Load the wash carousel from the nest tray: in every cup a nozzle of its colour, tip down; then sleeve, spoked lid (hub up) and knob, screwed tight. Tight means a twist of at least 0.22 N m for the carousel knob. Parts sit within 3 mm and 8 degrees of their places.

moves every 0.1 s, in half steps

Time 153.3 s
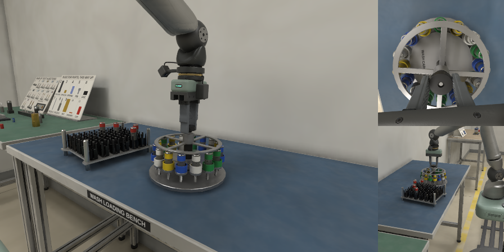C511 R500530379500600500556500583035e444438317

R500500500500608500500
R500500500500606500500
R500500500500606500500
R500500500500608500500e485502511
R500500500500608500500
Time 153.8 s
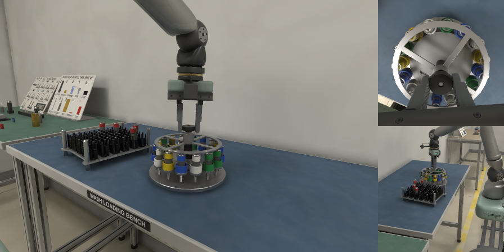C511 R500530379500600500600500494035e441439319

R500500500500608500500
R500500500500608500500
R500500500500606500500
R500500500500606500500e480506518
R500500500500608500500
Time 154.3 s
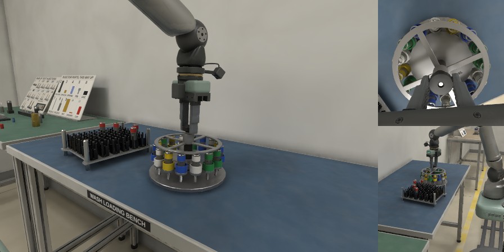C511 R500530379500600500554500416035e437440322

R500500500500608500500
R500500500500606500500
R500500500500606500500e474512525
R500500500500608500500
R500500500500608500500
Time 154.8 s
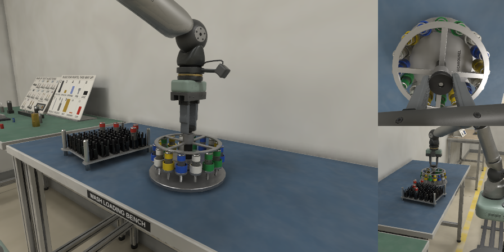C511 R500531379500600500446500416035e431443328

R500500500500608500500
R500500500500606500500e466526540
R500500500500606500500
R500500500500608500500
R500500500500600500511
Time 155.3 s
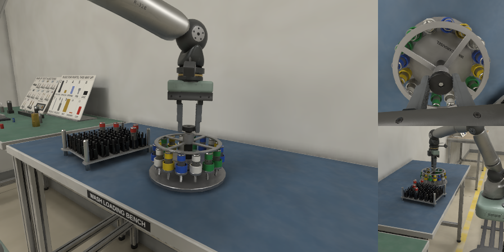C511 R500531379500600500400500505035e422450339

R500500500498560501500
R500500500498520501500
hold
hold
hold
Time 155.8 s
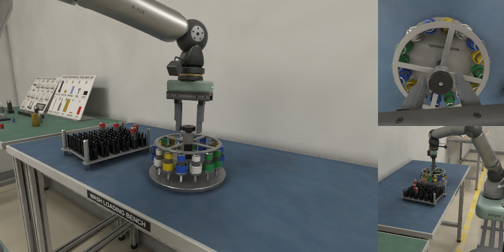C511 R500531379500600500405500532046e419453343

R500500500500452500500
R499500498500406500500
R501500497502394499500
R500500500500394500500e530472461
R500500500500394500500
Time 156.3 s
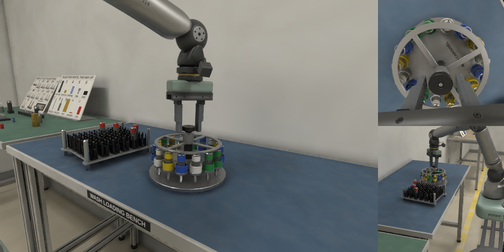C511 R500531379500600500415500447046e426446333

R501500502500392500500
R500498500500392500500
R500500500500394500500
R500500500500394500500e521490479
R500500500500394500500
